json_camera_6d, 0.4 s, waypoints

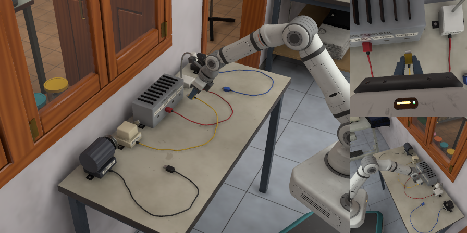R 75 -93 1949, -39 57 72, 50 -52 69, 19. Camera 1925, -1 -80 -60
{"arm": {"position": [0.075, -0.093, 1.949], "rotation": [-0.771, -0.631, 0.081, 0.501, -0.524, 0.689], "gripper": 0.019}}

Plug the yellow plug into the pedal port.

{"arm": {"position": [0.060, -0.090, 1.962], "rotation": [-0.770, -0.633, 0.078, 0.501, -0.525, 0.688], "gripper": 0.000}}
